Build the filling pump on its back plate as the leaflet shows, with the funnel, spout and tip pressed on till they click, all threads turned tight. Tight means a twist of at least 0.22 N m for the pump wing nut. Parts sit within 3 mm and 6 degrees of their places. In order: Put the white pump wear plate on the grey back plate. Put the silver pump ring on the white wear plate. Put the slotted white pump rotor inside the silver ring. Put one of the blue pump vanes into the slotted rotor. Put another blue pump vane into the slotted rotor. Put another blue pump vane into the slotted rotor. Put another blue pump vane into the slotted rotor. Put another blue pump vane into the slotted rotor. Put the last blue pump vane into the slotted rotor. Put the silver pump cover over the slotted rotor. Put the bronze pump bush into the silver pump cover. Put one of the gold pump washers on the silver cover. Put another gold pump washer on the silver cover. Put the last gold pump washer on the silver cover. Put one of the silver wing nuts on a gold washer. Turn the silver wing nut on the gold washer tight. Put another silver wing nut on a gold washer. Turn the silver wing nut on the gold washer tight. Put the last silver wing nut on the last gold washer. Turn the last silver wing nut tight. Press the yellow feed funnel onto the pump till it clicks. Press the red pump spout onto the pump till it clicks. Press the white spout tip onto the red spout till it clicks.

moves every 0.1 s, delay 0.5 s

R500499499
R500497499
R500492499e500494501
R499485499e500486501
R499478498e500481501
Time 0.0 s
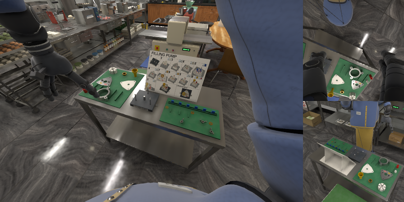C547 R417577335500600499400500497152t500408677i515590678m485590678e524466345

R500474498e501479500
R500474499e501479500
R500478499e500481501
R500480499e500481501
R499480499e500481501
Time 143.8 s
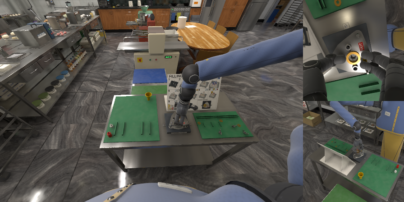C547 R546658357500600500469500405037t500469659i515528660m485528661e641523345

R502493499t500505500i500495500m500495500
R507488499500499500500t500506500e511492489
R517486498500496500500i500495500m500494500
R527487498500493500500t500503500i500496500
R538490498500490500500t500502500
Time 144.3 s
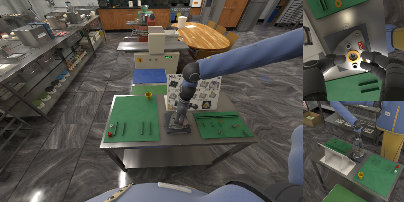C547 R546656357500600500469500405037t500469659i515528660m485528661e641522344

R546493498500487500500t500503500e542503458
R550496498500484500500t500502498i500496498m500496498e542505454
R551499498500483499500t500501500i500499500m500499500e541509453
R553501498500483499500e539514451
R552502498500483499500e535515452
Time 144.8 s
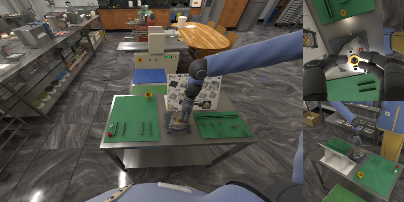C547 R554651357500600500475500403025t500475659i515523660m485522661e649519337

R552504498500482499500i500501500m500501500e531517453
R553505498500482499500e529518452
R552505498501482499500e525519453
R552506498501482499500e521520456
R551507498500482499500e519522458
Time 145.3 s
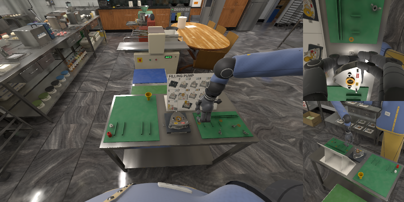C547 R581649356499600500504500400020t500477659i515520660m485520660e671523311

R552509498500482499500e517528458
R551510497500483498500
R552511497500483498500
R550511499501484499500
R547513499501485499500
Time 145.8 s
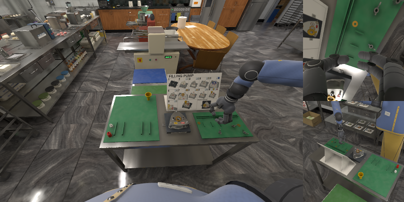C547 R610653356499600501537501407021t500477659i515521660m485521660e685533285

R542514498500487499500
R535513498500490499500
R527513499501493499500
R519512499501496499500
R511510499
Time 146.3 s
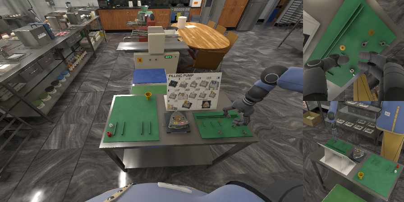C547 R639659355499600500565501424021t500477659i515521660m485521660e692545265

R505507500500499499500
R500503499
hold
hold
R499498499
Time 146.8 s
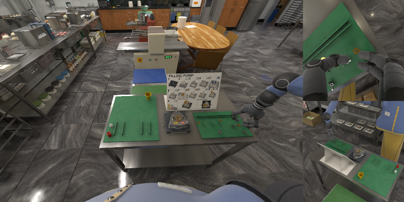C547 R657667355499600500577501437021t500477659i515521660m485521660e693550257

hold
hold
R500503500
R501508500501500500500
R500510499
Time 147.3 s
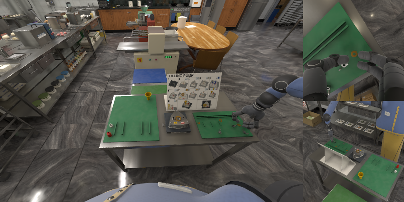C547 R659670355500600500578500437021t500477659i515521660m485521660e693550258

R500509499
R499507499
R499504499
R499501499
hold
Rt500505500i500495500m500495500
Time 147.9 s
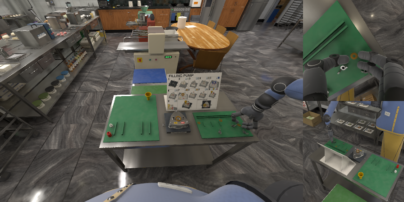C547 R660673355499600501578501437021t500477659i515521660m485521660e693550258

hold
Rt500505500i500495500m500495500
Rt500504500i500495500m500495500
Rm500495500
Rt500503500i500497500
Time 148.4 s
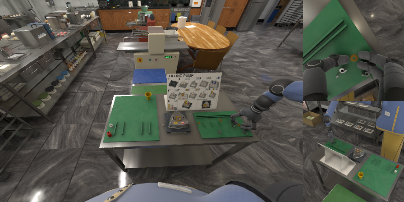C547 R660676355499600501578501437021t500477659i515521660m485521660e693550259

Rt500500499i500499499m500500499
Rt500502498i500498499m500498499
R499498498
R499493499i500497499
R499489499t500503499
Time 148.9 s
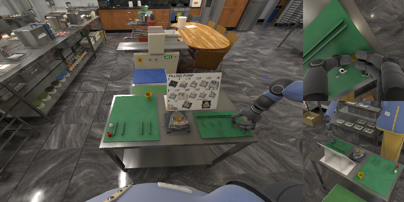C547 R660676355499600501578501437009t500483659i515514660m485514660e693550259

R498487499
R498487499
R499490499
R499494499
R499496499
hold
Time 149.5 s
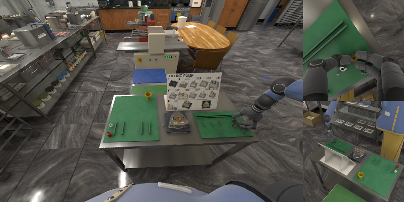C547 R660673355499600501578501437008t500483659i515514660m485514660e693550258

hold
hold
R496493499
R492486499
R482482498
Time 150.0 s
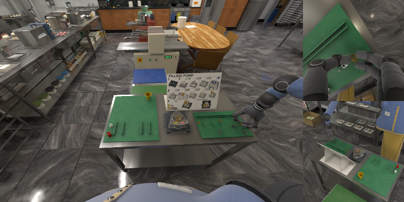C547 R660670355499600501578501437008t500483659i515514660m485514660e693550257

R472480498
R462480498
R454481498
R449483498
R447485497
R446487497
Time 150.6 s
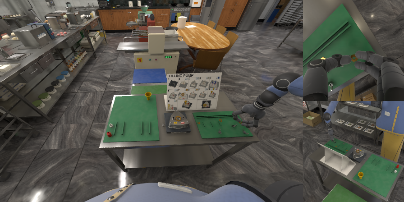C547 R656665355499600501578501437008t500483659i515514660m485514660e693550257

R445488497
R445488498
R445490497e486486538
R445491497e484485540
R445491497e481487542
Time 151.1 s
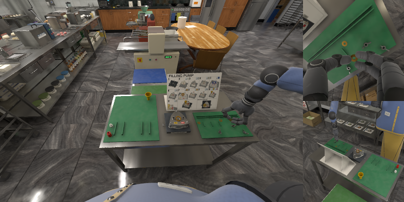C547 R632656354500600501578501437008t500483659i515514660m485514660e692545268

R444492497500499501500e477488544
R444493497e475489544
R445493497e471490545
R445494497e467491546
R444496497e464492546
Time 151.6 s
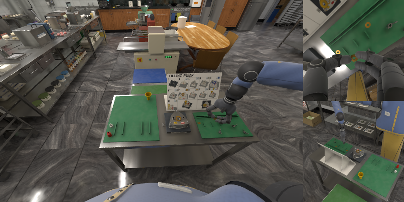C547 R602651353500600501578500437008t500483659i515514660m485514660e684538290

R444497497e461494545
R445498497e460497543
R447500497e459498540
R454502497500499500500
R459503498
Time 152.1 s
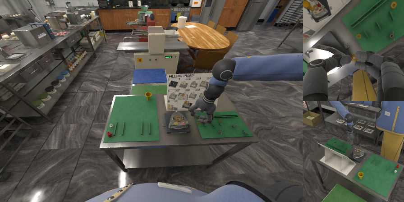C547 R572648352500600501578500438008t500483659i515514660m485514660e668530318

R468506498
R476508497
R485508498
R492507498
Re502502499
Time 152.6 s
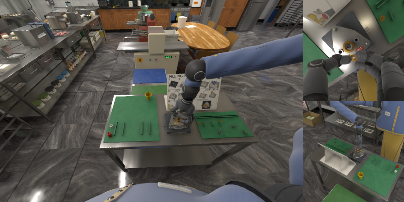C547 R544649350501600501579500438008t500483659i515514660m485514660e644527343

R499500499
hold
R498499499
hold
hold
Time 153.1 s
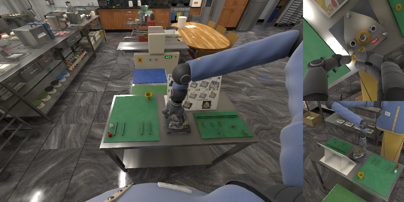C547 R533653350500600500579500439008t500483659i515514660m485514660e633530352

hold
hold
hold
hold
hold
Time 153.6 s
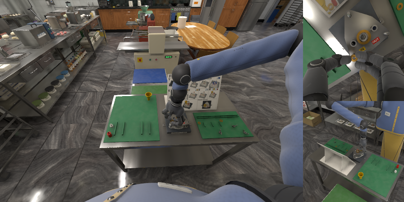C547 R533653350500600501579500439008t500483659i515514660m485514660e632529353

hold
R499501499
R499503499
R499504499501500501500
R499503499
R499502498
R499501499
R499500499
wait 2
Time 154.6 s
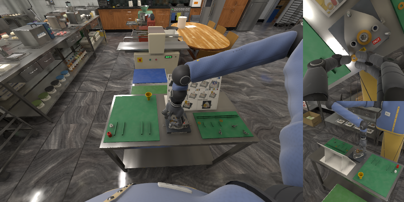C547 R533655350499600501579501439008t500483659i515514660m485514660e633531352

R499499499
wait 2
R499502499t500505497i500495498m500495498
R499506499t500509495i500492496m500492496
R499507499t500512493i500490495m500490495
R499505499t500509495i500493496m500493496
R499502499t500503498i500498499m500498499
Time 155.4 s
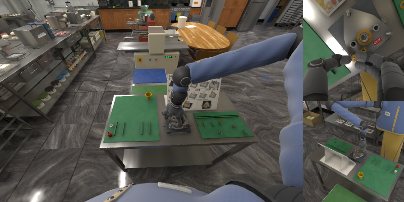C547 R533656350499600501579502439008t500483659i515514660m485514660e633532353

Rt500499500i500501500m500501500
Rt500498500i500503500m500503500
hold
Rt500499500
hold
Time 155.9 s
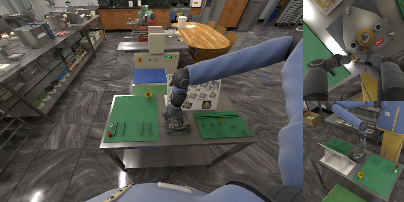C547 R533659350499600501579501439008t500483659i515514660m485514660e633534353

R500499497
R502500496
hold
R500500499
R497500501
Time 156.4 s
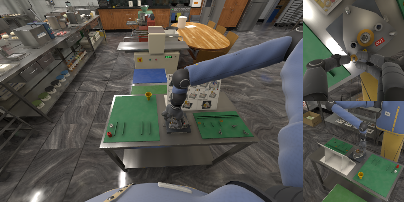C547 R533659350499600501579502439012t500482659i515516660m485517660e633534353

R494500503
Rt500501500
Rt500496500i500505501m500503500
R499499499t500492501i500509501m500506500
R501499498t500493500i500510500m500507499
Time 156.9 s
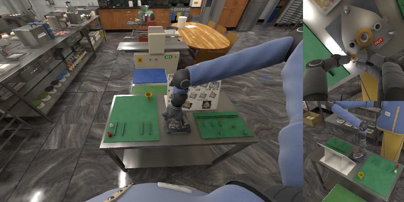C547 R533659350499600501579502439013t500481659i515516660m485517660e633534353

Ri500508501m500504500
R500499498t500502500i500503501m500498500
R499493498
R501487499i500499501
R508484500i500497500e513488489
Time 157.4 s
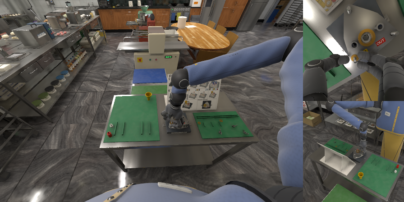C547 R532659350499600501579501439022t500477659i515521660m485522660e632534354

R516484501500499499500i500496500
R527485503500497499500
R537487505499495500500
R545490506499493500500e547499460
R549493506500492500500e547500456
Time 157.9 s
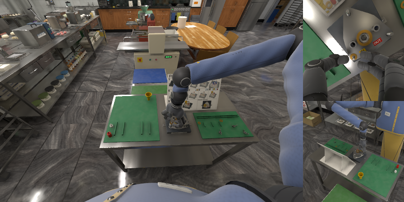C547 R533656350499600501579502439023t500477659i515525661m485521660e633533352

R550495506500492499500e544505456
R550496507500492499500e541506455
R549498507500492499500e538508455
R550500507500492499500e536508454
R550502507500492499500e530510457
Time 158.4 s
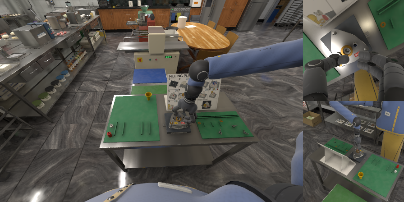C547 R552650353499600501584501446021t500477659i515521660m485521660e650529338

R549502507500492499500e528511458
R550504506500492499500e525512459
R550506506500492499500e521512462
R549508506500492499500e518513465
R547510507501492499500e515512468
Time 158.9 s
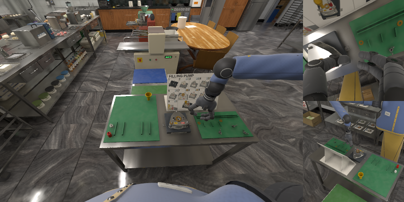C547 R580650357499600501591501460021t500477659i515521660m485521660e671531313

R545513507501493499500e512512473
R543516506500494499500e511512476
R537519504500495499500e507511483
R528520503501497499500e504509489
R519519502501498499500
